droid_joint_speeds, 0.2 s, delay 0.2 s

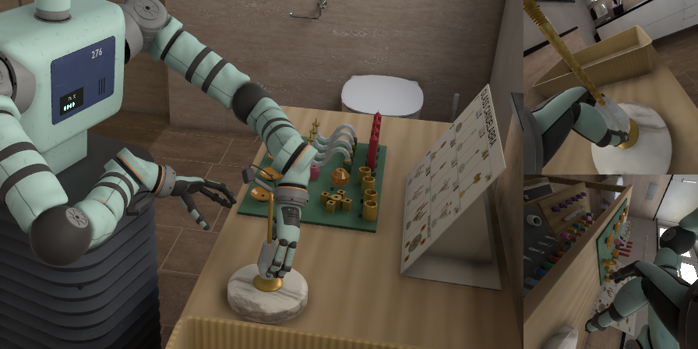R joints 62 32 -91 128 9 -82 44, 374 46 84, 81 1 -58, 3 100 7, 79, tips 13 -7 104, 18 84 106, 3 86 105. L joints 63 22 -50 72 88 -66 26, 543 -52 75, -25 -23 -94, -69 72 1, 33, tips 13 -13 105, 20 -58 105, 5 -58 105. Torso joints 240. Base. Camera 973 -974 818, -39 79 -48, 89 45 2

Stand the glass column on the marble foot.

[0.00, 0.00, 0.00, 0.00, 0.00, 0.00, 0.00, 0.02, 0.000, 0.000, 0.000, 0.000, 0.000, 0.000, 0.000, 0.000, 0.000, -0.02, -0.02, 0.00, -0.04, -0.01, 0.03, -0.04, 0.78, 0.000, 0.000, 0.000, 0.000, 0.000, 0.000, 0.000, 0.000, 0.000, 0.000, 0.000, 0.000, 0.00]
